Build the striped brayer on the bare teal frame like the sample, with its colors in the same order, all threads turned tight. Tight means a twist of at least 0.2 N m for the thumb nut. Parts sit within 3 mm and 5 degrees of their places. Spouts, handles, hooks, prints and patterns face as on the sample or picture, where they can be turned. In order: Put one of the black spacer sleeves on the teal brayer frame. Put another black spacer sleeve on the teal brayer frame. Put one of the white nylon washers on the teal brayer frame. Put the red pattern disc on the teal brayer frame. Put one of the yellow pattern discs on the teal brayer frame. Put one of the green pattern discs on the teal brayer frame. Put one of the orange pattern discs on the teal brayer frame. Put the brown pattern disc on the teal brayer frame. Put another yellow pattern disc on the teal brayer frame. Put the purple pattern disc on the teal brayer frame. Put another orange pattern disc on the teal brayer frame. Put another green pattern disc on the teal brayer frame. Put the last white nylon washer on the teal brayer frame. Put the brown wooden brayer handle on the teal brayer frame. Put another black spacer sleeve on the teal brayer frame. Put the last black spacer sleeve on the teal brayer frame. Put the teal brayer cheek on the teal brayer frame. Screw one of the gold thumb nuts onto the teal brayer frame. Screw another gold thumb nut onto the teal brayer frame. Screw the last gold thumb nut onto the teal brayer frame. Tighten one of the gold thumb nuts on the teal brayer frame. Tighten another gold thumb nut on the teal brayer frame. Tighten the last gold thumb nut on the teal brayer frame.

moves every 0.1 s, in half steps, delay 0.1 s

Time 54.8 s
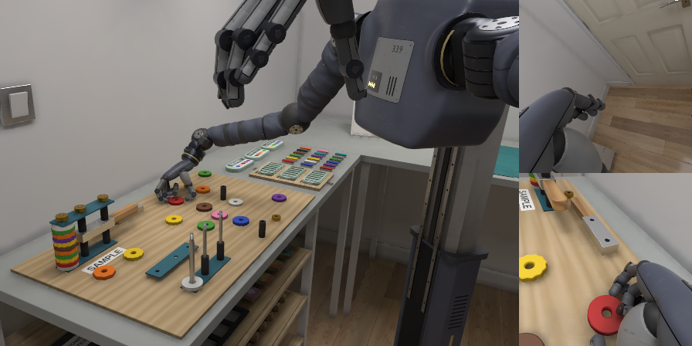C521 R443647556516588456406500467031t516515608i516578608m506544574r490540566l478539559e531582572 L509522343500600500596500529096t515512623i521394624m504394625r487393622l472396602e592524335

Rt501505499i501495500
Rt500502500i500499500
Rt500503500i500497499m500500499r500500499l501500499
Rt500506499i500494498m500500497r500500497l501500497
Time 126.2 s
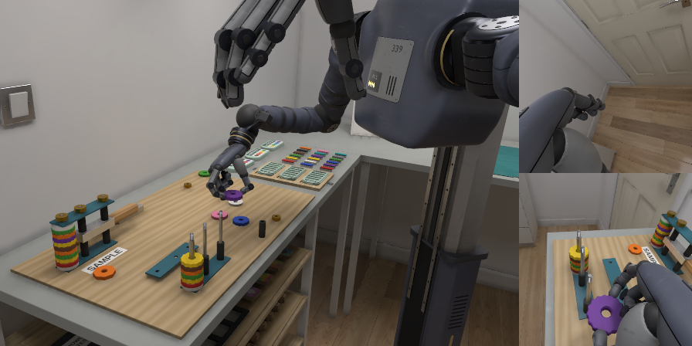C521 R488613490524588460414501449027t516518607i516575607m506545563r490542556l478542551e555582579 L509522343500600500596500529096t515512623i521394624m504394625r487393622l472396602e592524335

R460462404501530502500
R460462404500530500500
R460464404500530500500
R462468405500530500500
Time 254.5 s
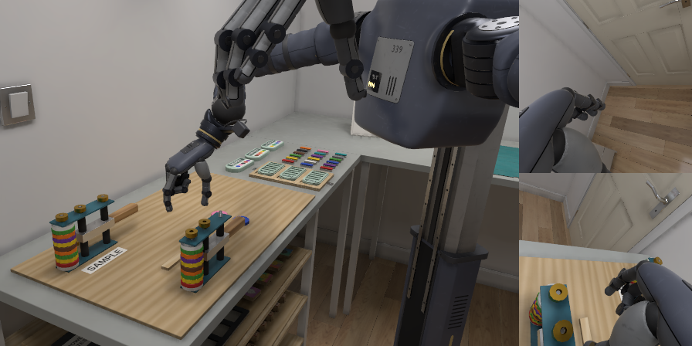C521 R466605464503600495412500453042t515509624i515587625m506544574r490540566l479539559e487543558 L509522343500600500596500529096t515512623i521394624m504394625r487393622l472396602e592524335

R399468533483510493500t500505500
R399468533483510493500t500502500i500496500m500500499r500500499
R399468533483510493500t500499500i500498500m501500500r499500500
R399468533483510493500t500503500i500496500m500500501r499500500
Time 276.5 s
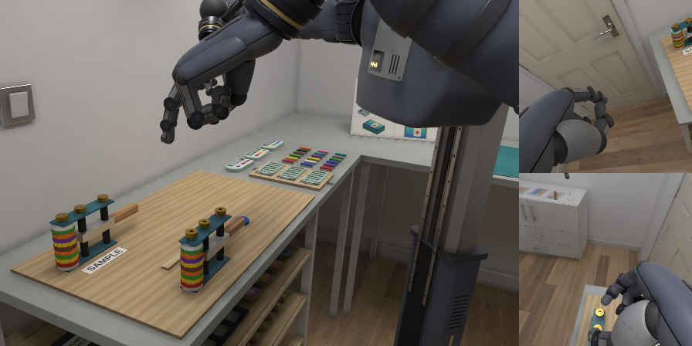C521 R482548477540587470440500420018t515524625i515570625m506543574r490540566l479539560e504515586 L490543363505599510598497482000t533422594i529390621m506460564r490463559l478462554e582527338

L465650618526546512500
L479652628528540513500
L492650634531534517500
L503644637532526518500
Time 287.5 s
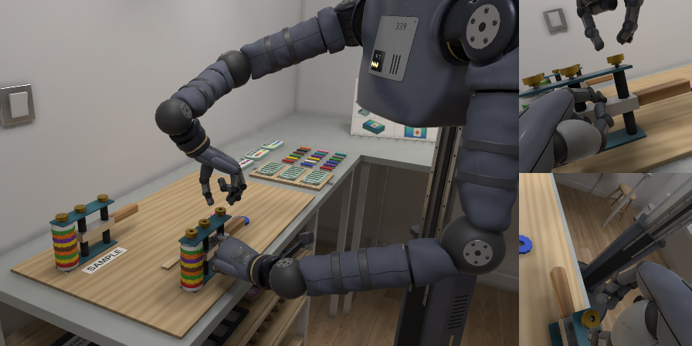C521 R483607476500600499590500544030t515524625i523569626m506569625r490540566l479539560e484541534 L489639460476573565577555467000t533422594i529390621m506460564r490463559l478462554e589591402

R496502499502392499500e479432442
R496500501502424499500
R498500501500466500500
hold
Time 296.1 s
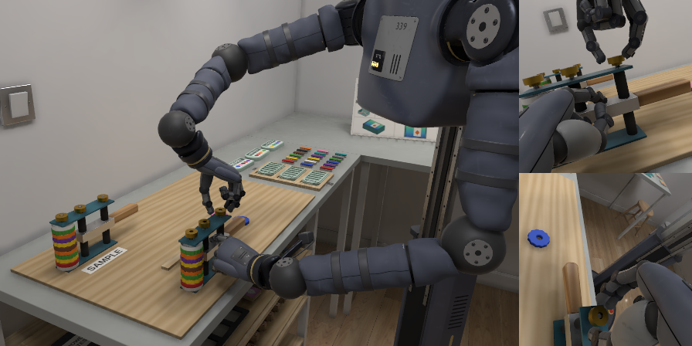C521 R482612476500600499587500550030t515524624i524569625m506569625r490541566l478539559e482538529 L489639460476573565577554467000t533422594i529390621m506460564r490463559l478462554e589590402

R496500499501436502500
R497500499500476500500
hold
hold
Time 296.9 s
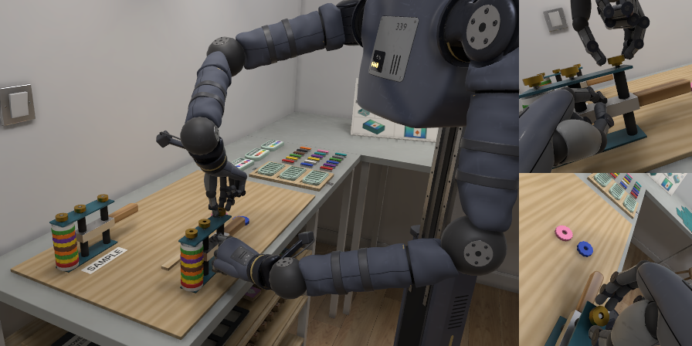C521 R483613476500600500544500590023t515527624i524566625m506566625r490541566l478539559e481534522 L489639460476573565577554467000t533422594i529390621m506460564r490463559l478462554e589591402

R497502499500518500500t500499500i500495500m499500500
R497502499500536500500t501503499i499499499m500499499
R497502499500566500500t501509498i499497499m500496498r500500498l501501499e503508527
R497502499500594500500t502511497i499496498m500495498r500500497l501501497 Li494528505
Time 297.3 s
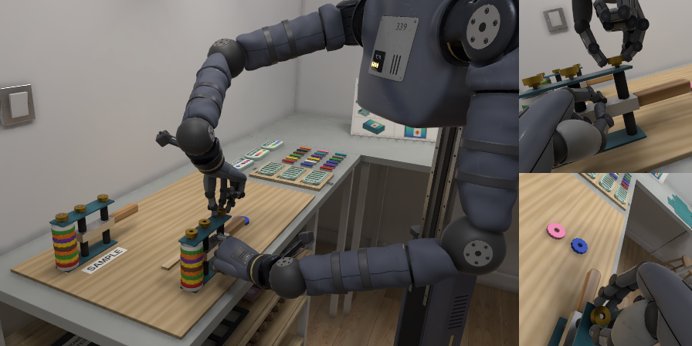C521 R482613476500600500556500583021t514528624i524562626m506564625r490541566l478539559e481536524 L489639460476573565577554467000t533422594i528390621m506460564r490463559l478462554e589591402

R496502501500606500500
R498502501499608498500t502510497i499494498m500494498r500500497l501500498e509512569
R498500501497608499500t502509498i499495499m500495498r500500497l500500498
R497500499498608501500t502510498m500494498l500500498
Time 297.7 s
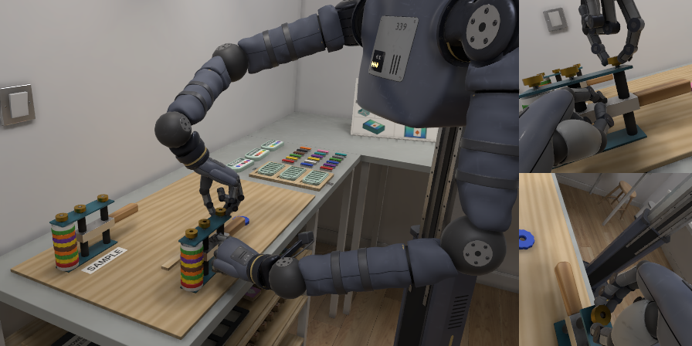C521 R482614476500600500597500524018t514530624i524562625m506564625r490541563l479540556e483539535 L489639460476573565577554467000t533422594i529391621m506460564r490463559l478462554e589591402

R497500499500610500500t502512497i499494498r500500497l500500498
R497500499500610500500m499493498l500501498e531500593
R497500499498608501500t501508498i499496499m499495499r500501497l500501498
R497502499498606501500t501509498i499495499m500495498l500501498 Li493527506
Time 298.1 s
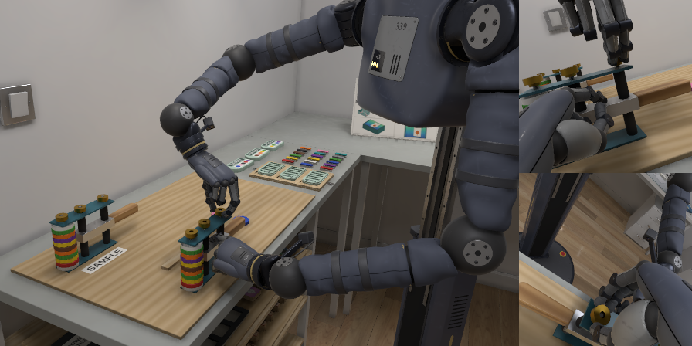C521 R483614476500600501585501447018t515530624i524563625m506564625r490540559l479540554e488540554 L489639460476573565577554467000t533422594i529391621m506460564r490463559l478462554e589590402

R496500499497598499500t501511497i499494498m500494497r500501498l500501498e531486570
R496500499500588500500t501510498m500495498r500501498
R496502499500582500500i499495498e525494542
R497502497498578501500t502508498r500501499e539524539
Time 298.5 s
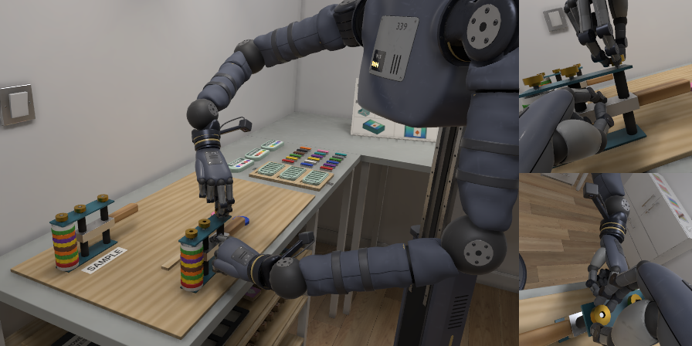C521 R483614477500600501529501404018t515530624i524563625m506564625r490542557l478542551e495537568 L489639460476573565577554467000t533422594i529390621m506460564r490463559l478462554e589591402

R497500499497578499500i499496499e551552531
R497500499499582498500e565578522
R496502499500590500500t501510497i499496499e568586508
R496502499501596502500t501512497i498494499m500494498
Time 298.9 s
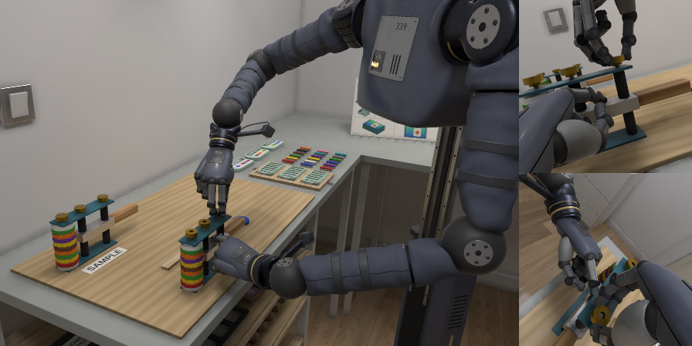C521 R483614476501600500472500404019t515529624i524562625m506563625r490542556l478542551e505547575 L489639460476573565577554467000t533422594i529390621m506460564r490463559l478462554e589591402

R495500498501604502500t501513496m500493497 Li493527505
R493500498500608500500i499494498
R494500500500610500500
R494500500501604502500e531578413
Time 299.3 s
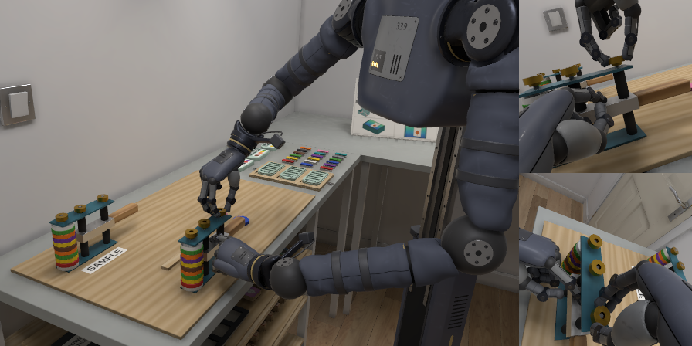C521 R483614476501600499415500448018t515530624i524562625m507563625r490543556l478542551e517565570 L489639460476573565577554467000t533422594i529390621m506460564r490463559l478462554e589591402

R496500499503586501500
R496500499503560501500t502511497i499496499m499495498
R496500501502530499500t502513497i499495499m499494498
R496500501 Li494528504
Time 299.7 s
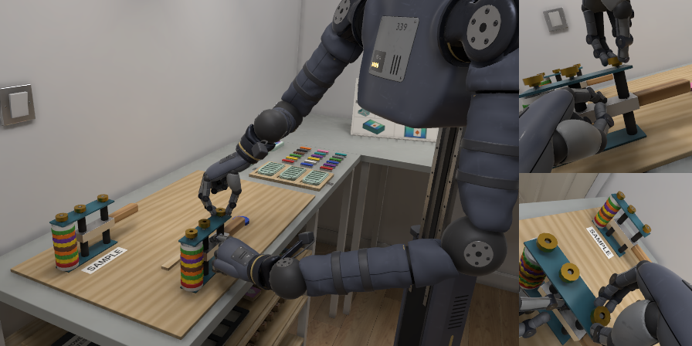C521 R483614476500600500400500507018t515529624i524562625m507563625r490543556l478542551e522578554 L489639460476573565577554467000t533422594i529390621m506460564r490463559l478462554e589591402

Rt502511497i499496499m500495498
Rt501513496i499495498m500494498 Li494527504
Rt501509498i499497499m500496499
R496500499500498500500t500502500i500499500m500499500 Li493527505
R496500499500490500500t500499500i500501500m500501500 Li493528505
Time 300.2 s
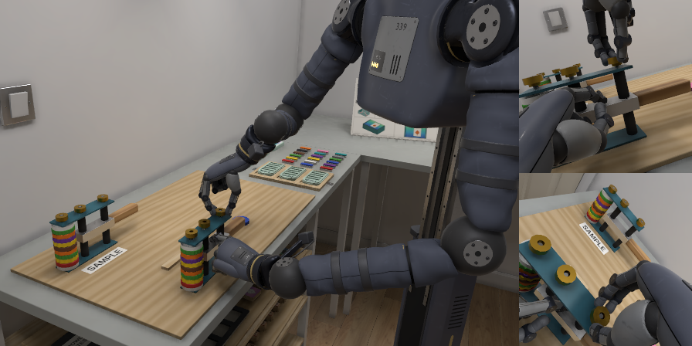C521 R483614476500600500401500512018t515529624i524562625m506563625r490543556l478542551e523578552 L489639460477573565577554467000t533422594i529390621m506460564r490463559l478462554e588591402

R496496501500476500500t500498500i500503500m500503500
R498496501500458500500t500498500i500504500m500504500
R497498499500428500500t500497500i500504500m500504500e473448569
R497500499500406500500t500498499i500503500
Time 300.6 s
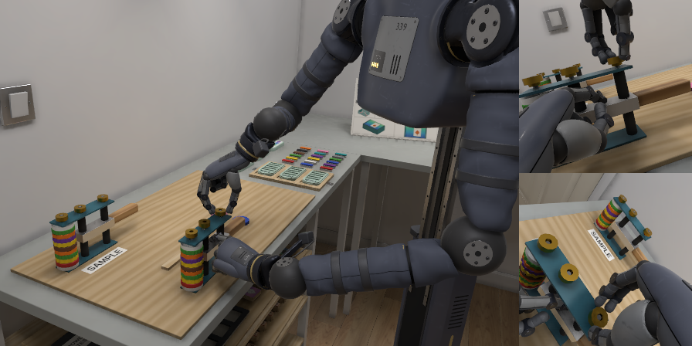C521 R482613476500600500400500495025t515525625i524564625m506566625r490543556l478542551e521576557 L489639460477573565577554467000t533422594i529390621m506460564r490463559l478462554e588591402

R498502501500396500500t500499500i500503500m500502500r500498502l500499501
R500502500499394498500r500498506l501498505
R500500500499398498500t500501500r500500505l500499504
R497500499499404498500r500500503l500499503 Li494529506
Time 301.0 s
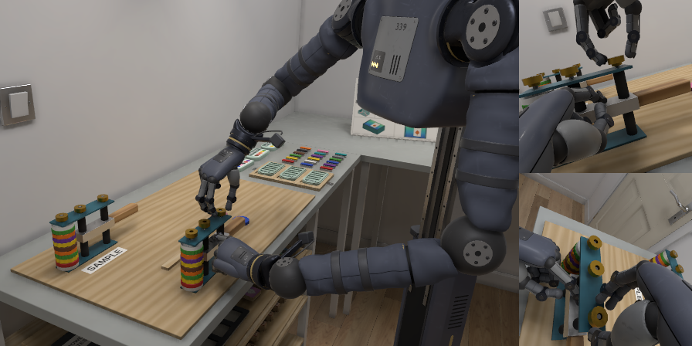C521 R482613476499600501422500438029t515524624i524568625m506568625r490541557l478541552e514560572 L489639460476573564577554467000t533422594i529390621m506460564r490463559l478462554e589591402

R497502499499410498500r500500502l500500502e443420505
R497500499499414498500e432414488 Li493528506
R494500502499420498500r500500502l501500502e439428477
R494502500499424498500r500500502
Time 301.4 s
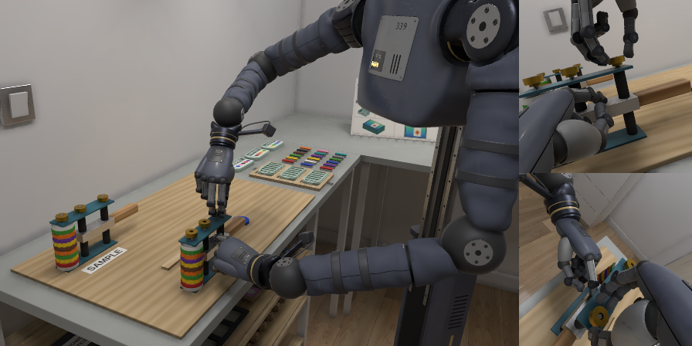C521 R483613476499600501487501401029t515525624i524569625m506569625r490541562l478540556e503544574 L489639460476573564577554467000t533422594i529390621m506460564r490463559l478462554e589590402

R496502499499424498500l500500502
R497500499499416498500r500500502
R497500499499404498500
R497500497499396498500e462506422
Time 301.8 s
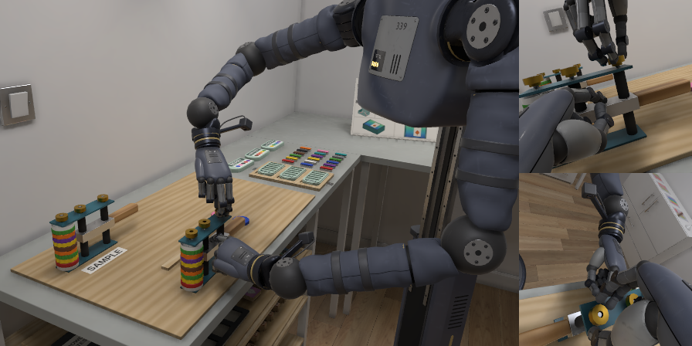C521 R482613477500600501543501410029t515525624i524569625m506569625r490541564l478540559e495540567 L489639460476573565577554467000t533422594i529390621m506460564r490463559l478462554e589590402

R497502497500394500500r500499501l501499501
R497502499500394500500 Li494529505
R498502501502394499500e470496409
R498502501503396501500
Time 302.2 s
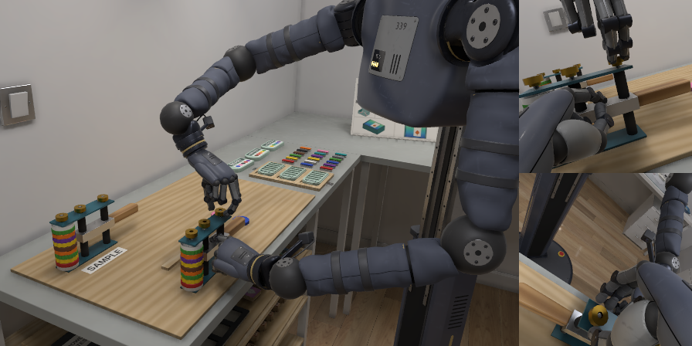C521 R482613476500600499593500464029t515525624i524569625m506569625r490540566l479539560e487541550 L489639460476573565577554467000t533422594i529390621m506460564r490463559l478462554e589590402

R497502499503396501500e476478413
R497502499501394502500
R496500499501394502500
R498502501502394499500e492480441 Li493528504
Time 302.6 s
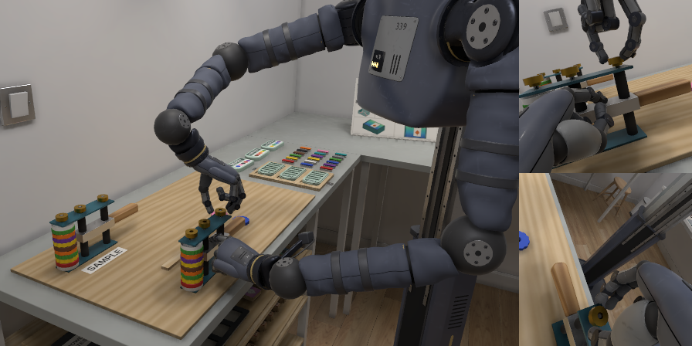C521 R482613476500600499592500539029t515525624i524569625m506569625r490540566l479539560e482538532 L489639460476573565577554467000t533422594i529390622m506460564r490463559l478462554e589591402

R496502501503396501500
R496502499503422501500
R497502499500464500500
hold
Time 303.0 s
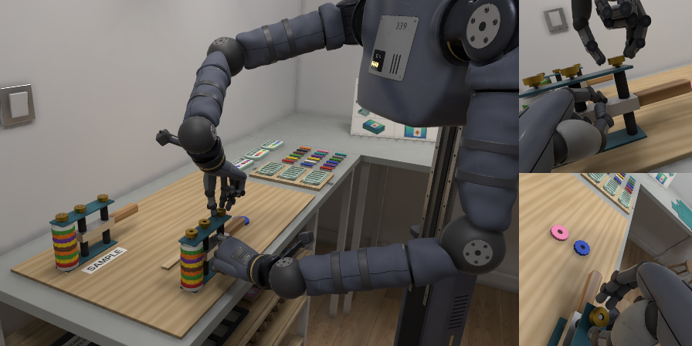C521 R482613476500600500545500589029t515525624i524569625m506569625r490540566l479539560e481534523 L489639460476573565577554467000t533422594i529391621m506460564r490463559l478462554e588590402

R498502501500500500500
Rt500501500m500499500
R497502499t500505500i500495500m500495500 Li493528505
R497506497m500495500
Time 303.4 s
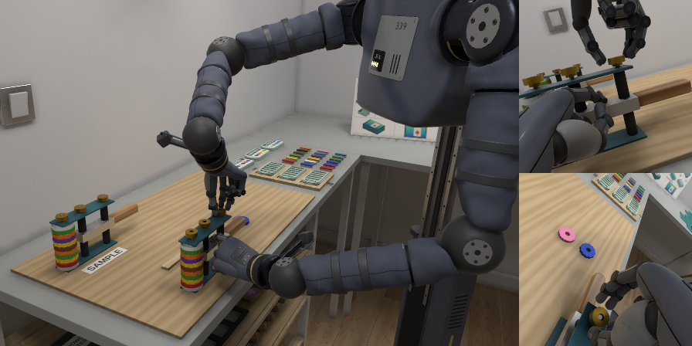C521 R482613477500600500541500591029t515525624i524569625m506569625r490540566l479539560e481534522 L489639460476573565577554467000t533422594i529391621m506460564r490463559l478462554e588590402

Rt500505500i500495500m500495500
R497506499500504500500t500504500i500495500m500499500 Li492527505
R497504499500514500500t499500500i499500500m500498499
R497502499500526500500t500505498i499498499m500496498r500500499l500500499
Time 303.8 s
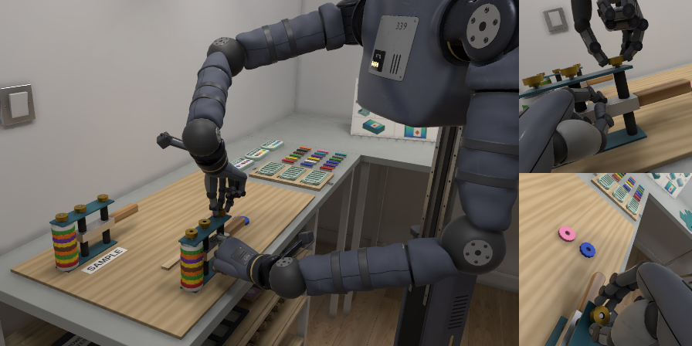C521 R482613476500600500542500591020t515529625i524563626m506565626r490540566l479539560e481535522 L489639460476573565577554467000t533422594i529390621m506460564r490463559l478462554e588590402

R497502499499554498500t501511496i499496498m500493497r500500497l500500497
R497502499499586498500t502510497m500494498l501500497e504512535
R498502501500606500500i499495499r500500497 Li494528506
R498502501500610500500r500500497l501501497
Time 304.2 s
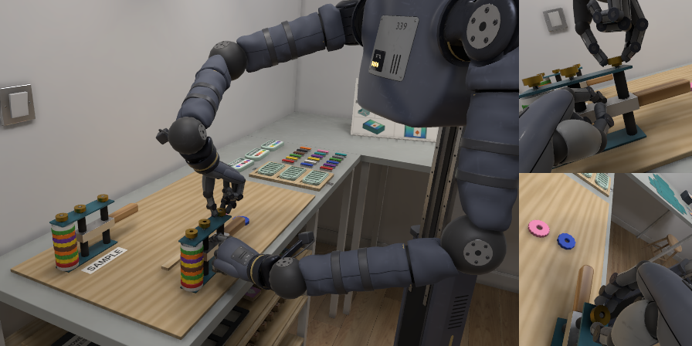C521 R482614476500600500574500568018t515531624i524564625m507564625r491540564l479539557e482537526 L489639460476573565577554467000t533422594i528390621m506460564r490463559l478462554e588590402

R498500501498612501500t501508498e511512579
R497500499498612501500r500500497l500500498
R497502499497612499500m499496499r500500497l500500498 Li493528505
R497502499497612499500e529504596
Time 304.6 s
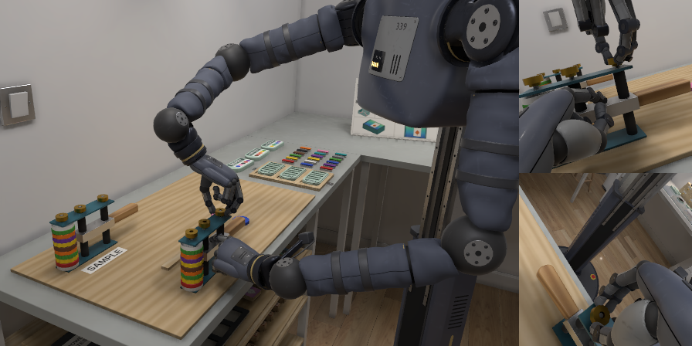C521 R483614476499600500600501492018t515530624i524564625m507564625r491540560l479540555e485540542 L489639460476573565577554467000t533422594i529390622m506460564r490463559l478462554e589591402

R497502499500612500500
R497502499500612500500r499501498l500501498
R497500499498602501500
R496502499498588501500e527484558
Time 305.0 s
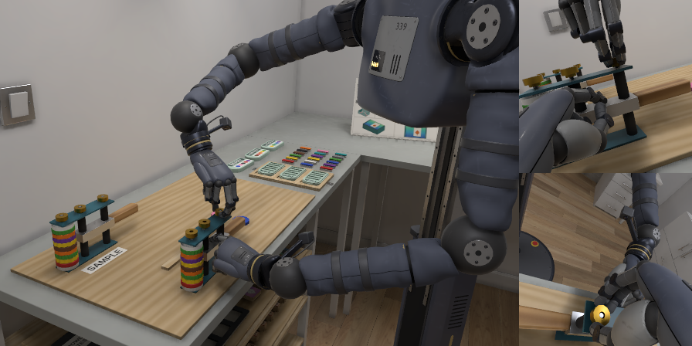C521 R483614476500600501562501422018t515530624i524563625m506563625r491540558l479540552e492540561 L489639460476573565577555467000t533422594i529390622m506460564r490463559l478462554e589591402

R495502498500580500500r500502499l500501499
R497502497499578498500e528506537
R497502497497578499500e547540537
R497500497498578501500e558566526
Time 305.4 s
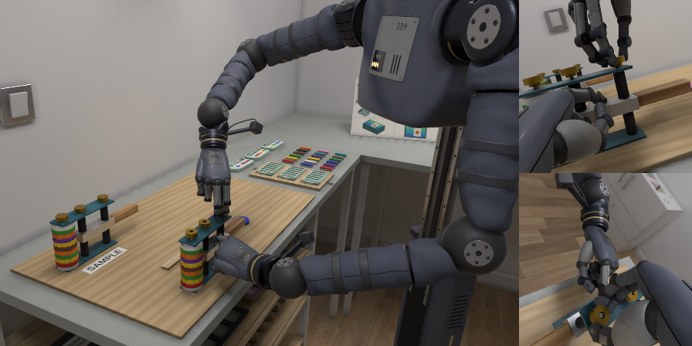C521 R483614476500600501513501401018t515530624i524563625m506563625r490541556l478541551e497538572 L489639460476573565577554467000t533422594i528390622m506460564r490463559l478462554e589591402

R497500499500584500500t501512497i499495498r499501500e569586514
R497502497502592499500t502513497i499494498m500496498
R495502498500602500500t502514496m500495498 Li494527504
R493500498501610502500i499493498
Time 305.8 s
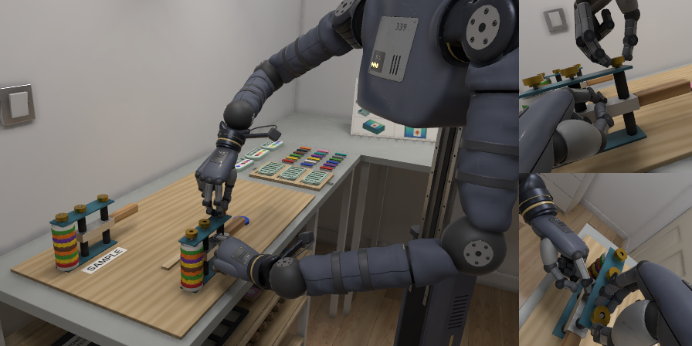C521 R483614476501600500448501414018t514530624i524563625m506563625r490543556l478541551e510554575 L489639460476573565577555467000t533422594i528390622m506460564r490463559l478462554e589591402

R493500498501614502500
R493500498500614500500
R496500499502602499500 Li494527505
R496500499502582499500
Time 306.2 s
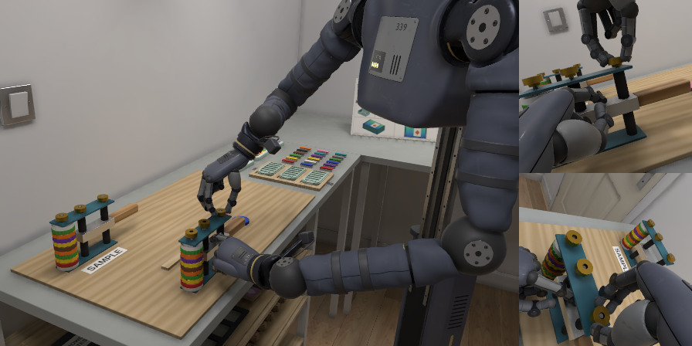C521 R483614476500600499403500478018t515530624i524562625m506562625r489543556l478541551e520572562 L489639460476573564577554467000t533422594i528390621m506460564r490463559l478462554e589591402

R496500499503552501500
R496500499502524499500
hold
hold
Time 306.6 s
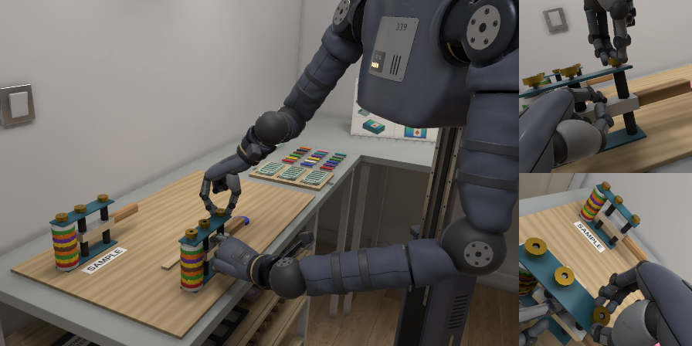C521 R483614476499600499402500518018t514530624i524562625m506562625r489543556l478541551e524580550 L489639460476573565577554467000t533422594i529390621m506460564r490463559l478462554e589591402

R496500499504498499500t502511498i499495499m500497499
R496500499504494499500t501504499i499498499m500499499
R496496499502480499500t500499500i500501500m500501500e488484519
R496494499502462499500t500498500i500502500m500502500 Li494527506
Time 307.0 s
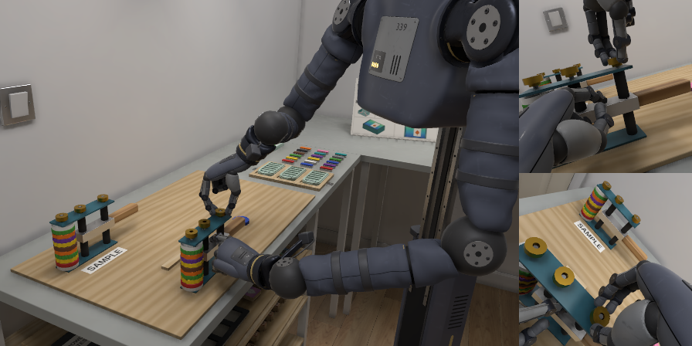C521 R483614476500600500401500516019t514529624i524563625m505563625r489543556l478541551e524580550 L489639460476573565577554467000t533422594i529390621m506460564r490463559l478462554e589591402

R498496501502434499500t500498499i500504500m500504500
R498502501502408499500t500498499i500504500m500504500e471436586
R498502501499396498500t500498500
R498502501499394498500t500499500i500502500m500502500r500499501l500499501
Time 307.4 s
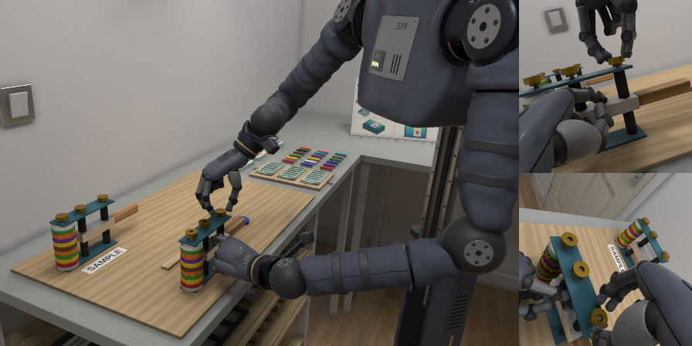C521 R482613476499600501407500463026t514526624i524566625m506567625r489543556l478541551e519571563 L489639460476573564577554467000t533422594i529390621m506460564r490463559l478462554e589590402

R500502500499396498500r500498502l500499502
R500504500499400498500i500501500r500499504l501498505
R498502501499406498500m501501500r500499503l501499504e448426516 Li493527505
R496502499499412498500r500501504e435420497
